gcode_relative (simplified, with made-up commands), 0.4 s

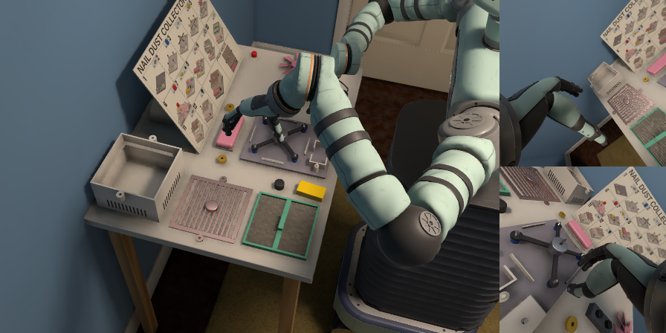R 445 -69 76, 1 2 -100, 98 18 1, 37, tips 13 15 104, 20 65 105, 6 64 105. L 468 309 377, 0 0 -100, -100 0 0, 81, tips 13 10 103, 18 -89 104, 3 -90 105. Base. Camera 287 992 1166, 17 -60 -78, -96 -28 1

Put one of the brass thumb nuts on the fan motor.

T1 G91 G1 X-28.9 Y-60.9 Z-17.6 A-0.6 B0.3 C11.1 S35.4
T1 M100 (thumb) -0.5 -5.4 0.6
T1 M100 (index) 1.2 1.7 0.5
T1 M100 (middle) 0.0 2.7 0.5
T2 G91 G1 X-0.1 Y-0.3 Z0.1
